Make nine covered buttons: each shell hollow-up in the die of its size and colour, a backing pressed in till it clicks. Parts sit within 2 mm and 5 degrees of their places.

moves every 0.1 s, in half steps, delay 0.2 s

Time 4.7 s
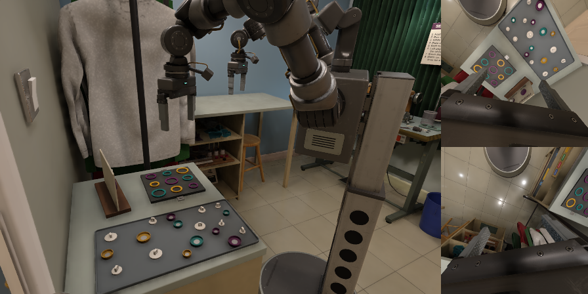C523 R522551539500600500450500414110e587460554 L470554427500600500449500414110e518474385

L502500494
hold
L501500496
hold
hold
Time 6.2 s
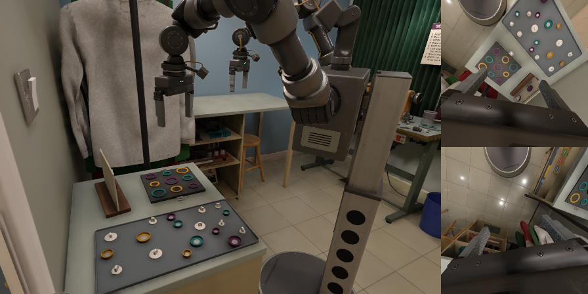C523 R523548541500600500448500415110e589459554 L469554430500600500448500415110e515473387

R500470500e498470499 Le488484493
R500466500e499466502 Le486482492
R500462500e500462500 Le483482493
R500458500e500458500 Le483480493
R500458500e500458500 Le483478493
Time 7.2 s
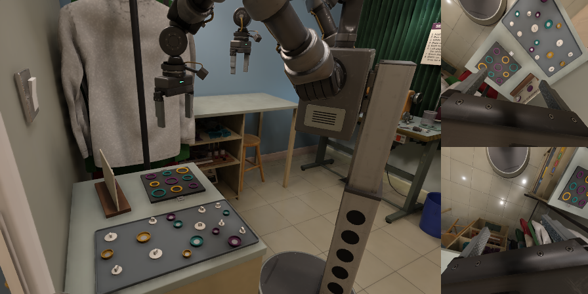C523 R523529541500600500448500415110e589440554 L469554430500600500448500415110e507464384

R500452500e500456500 Le483478500
R502456501e500458500 Le483478500
R501458503e500458500 Le483478500
R501462503e497458501 Le483478500
R500464500e496458500 Le482478502
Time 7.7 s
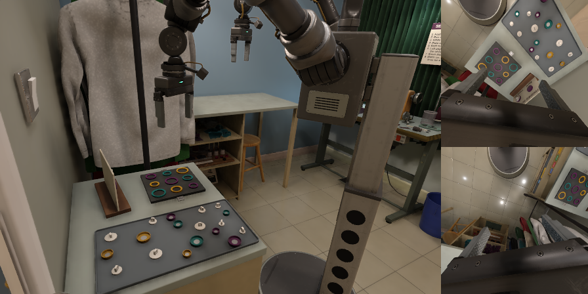C523 R523516541500600500448500415110e589427554 L469554430500600500447500415110e502458384

R501468498e495460502 Le484480502
R500470500e497466501 L500498500e487482501
R500474500e499474502 Le491488501
R500480500e500480500 L502498501e494490500
R502484501e500484500 Le496492500
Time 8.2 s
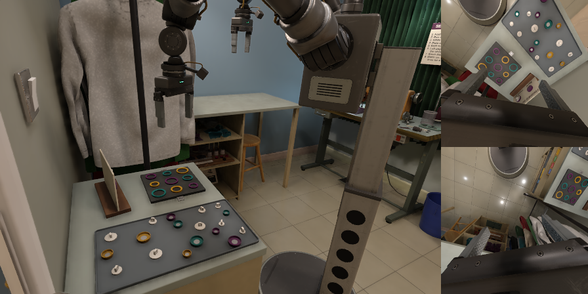C523 R522508541500600500448500415110e589417554 L469554429500600500448500415110e498453385

R502488501e500488500
hold
R500496500 L500498500
hold
hold
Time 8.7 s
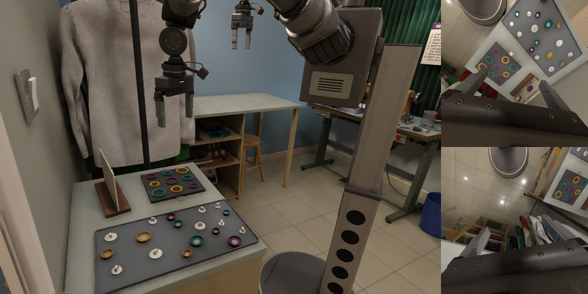C523 R523506541500600500448500415110e589415554 L469554430500600500448500415110e497452385

hold
L510510491500506500460
L522524478500514500460
L534542464500520500460
L542554454500524500460
L552564445500526500468
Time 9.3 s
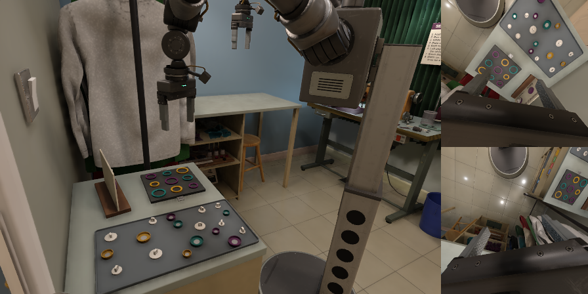C523 R523506541500600500448500415110e589415554 L471558427500600500442500418088e497453383

L556570441500526500500
L559574439500526500500
L559574438500526500500
L555568442500524500500
L550560451500524500500
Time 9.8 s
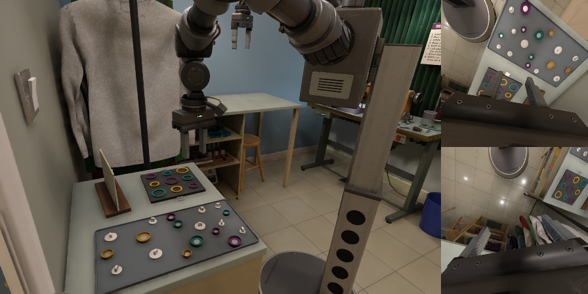C523 R523506541500600500448500415110e589415554 L486577411500600501424500435049e504472364

L539546462498522499500
L528534472497518501500
L515518484
L507506494500504500500
L501498498
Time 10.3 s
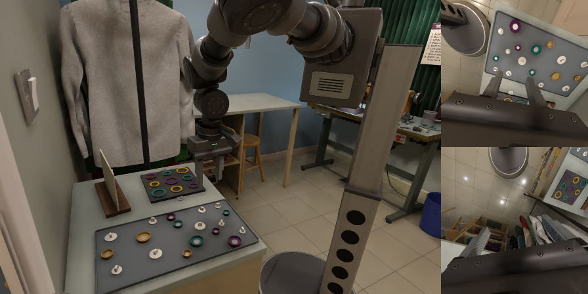C523 R523506541500600500448500415110e589415554 L495588402500600500414500449049e509480356

hold
L501500498
L507508492500502500500
L517518483500504500500
L528534472500508500500
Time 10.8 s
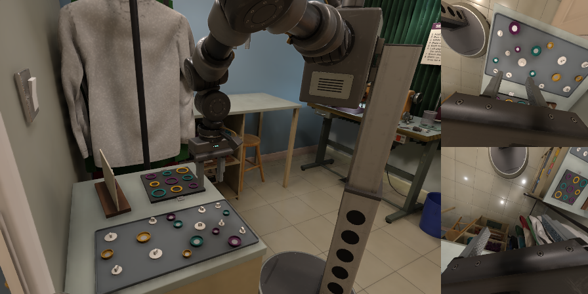C523 R523506541500600500448500415110e589415554 L496589401500600500413500450049e510479356

L537548461500510500500
L545560453500510500500
L547570448500510500500
R500500500 L545574451500510500500
L541572456499510502500
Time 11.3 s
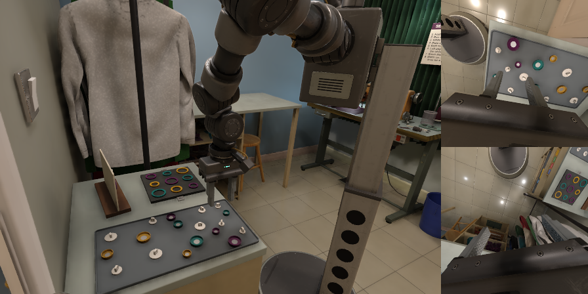C523 R523506541500600500448500415110e589415554 L504600392500600500410500456049e511480355

L536558465499510502500
L525542475500508500500
L513522488
L506508496
hold
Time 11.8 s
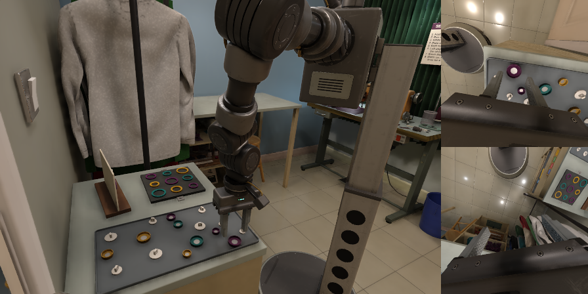C523 R523506541500600500448500415110e589415554 L513615383500600500407500464049e513489352

hold
hold
hold
L499516502
L499530502
L499532502
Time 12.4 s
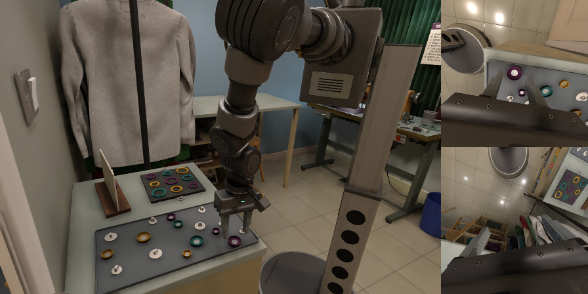C523 R523506541500600500448500415110e589415554 L513617382500600500407500464049e513491352

L500524500
hold
L500504500
hold
L502500501500500500483
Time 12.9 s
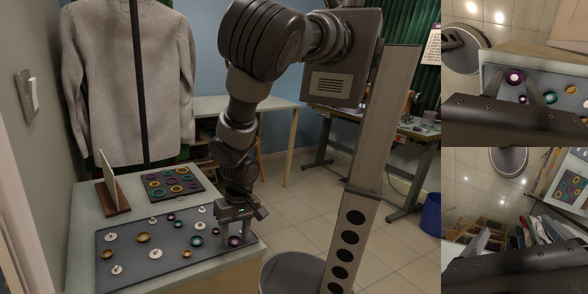C523 R522506541500600500448500415110e589415554 L513622383500600500407500464049e514497351

hold
hold
hold
hold
hold
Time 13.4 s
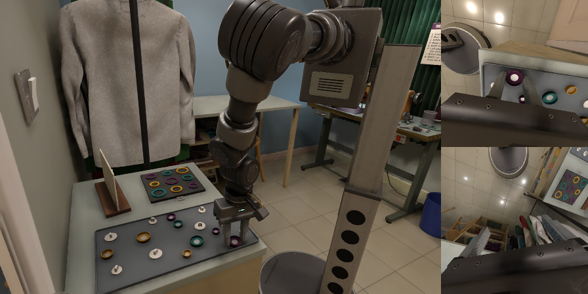C523 R523506541500600500448500415110e589415554 L513622383500600500407500464035e514497351

L499490502500500500495
L499472502
L494456509500504500500
L486452520500512500500
L472458538500520500500
L461470555500526500500
L448482570500530500500
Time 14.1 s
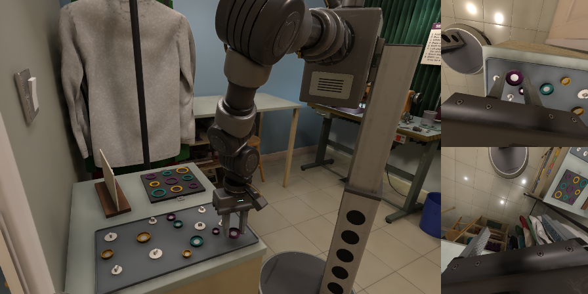C523 R523506541500600500448500415110e589415554 L511615384500600500406500467035e513490352

L440492580500530500500
L435496586500530500500
L435498586498530499500
L435500586497530501500e470626555
L437500589497530501500e448588572
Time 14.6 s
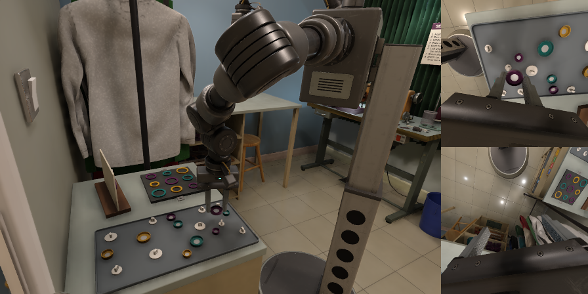C523 R523506541500600500448500415110e589415554 L497610405500600501400500494035e512515354

L436500591499532502500e438558581
L437500589500532500500e432530583
L437500587500530500500e432510585
L435498586499530502500e433498587
L435498588499530502500e437494589
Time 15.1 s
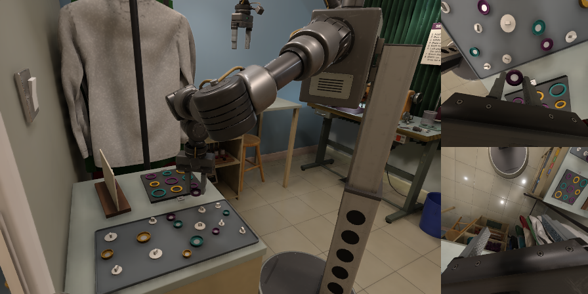C523 R522506541500600500448500415110e589415554 L481610427500600500402500522035e497528374

L437498587500530500500e440484590
L438502585500530500500e447480591
L443508578502530501500e455478585
L453514563501528503500e467484573
L466518549499524502500e476488559
